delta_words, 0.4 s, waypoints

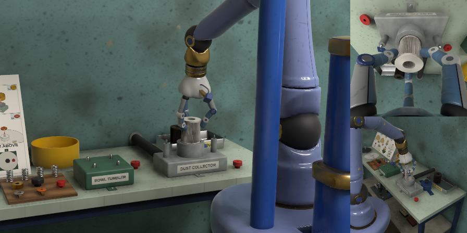R 53 378 1632, -5 97 24, -99 -8 12, 50, tips 0 -31 146, 30 17 146, -29 17 146. Base. Camera 521, 0 22 98, 100 -1 0

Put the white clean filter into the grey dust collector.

R down 3 close 15t500514495i480489492m520490493 B500500500
